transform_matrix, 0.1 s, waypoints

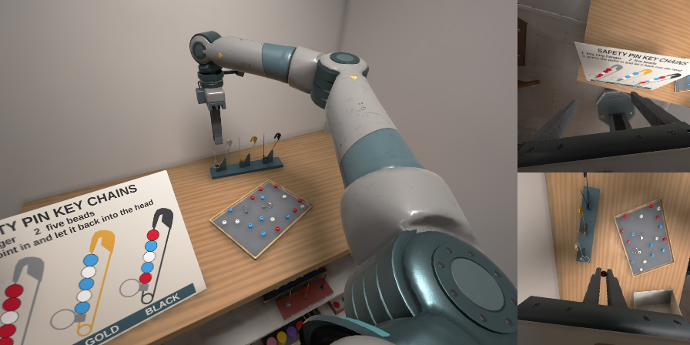R 667 -482 1023, -1 1 -100, -86 50 2, 13. L 514 94 1172, 0 0 -100, 0 -100 0, 128. Base. Head -48 37. Camera 114 -66 1402, 54 -59 -60, -74 -67 0
right matrix: -0.503 -0.864 -0.013 0.667 -0.864 0.503 0.011 -0.482 -0.003 0.017 -1.000 1.023; gripper: 0.013
left matrix: 1.000 0.001 -0.001 0.514 0.001 -1.000 0.002 0.094 -0.001 -0.002 -1.000 1.172; gripper: 0.128
base: 0.000 0.000 0.000
head: -0.831 0.643

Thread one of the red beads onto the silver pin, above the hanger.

right matrix: -0.505 -0.863 -0.002 0.709 -0.863 0.505 -0.002 -0.501 0.002 0.001 -1.000 1.028; gripper: 0.011
left matrix: 1.000 0.001 -0.001 0.514 0.001 -1.000 0.000 0.094 -0.001 0.000 -1.000 1.172
